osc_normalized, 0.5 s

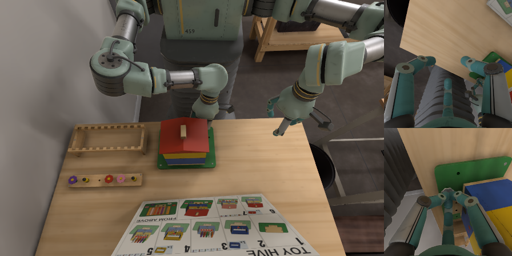R 388 14 48, 19 -15 -97, 84 -48 24, 0, tips 0 -4 146, 5 5 148, -7 5 147. L 435 262 189, 0 0 -100, 92 -40 0, 57, tips 0 37 147, 31 -18 146, -32 -18 147. Base. Camera 734 23 705, -46 -6 -89, -7 100 -3

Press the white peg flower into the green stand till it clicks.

[0.005, 0.000, 0.068, 0.000, 0.000, 0.000, 0.92, 0.000, -0.115, 0.021, 0.114, 0.066, 0.026, -0.092, 0.055, 0.026, 0.003, 0.001, -0.001, 0.000, 0.000, 0.000, 0.20, 0.000, 0.000, 0.000, 0.000, 0.000, 0.000, 0.000, 0.000, 0.000, 0.000, 0.000, 0.000]
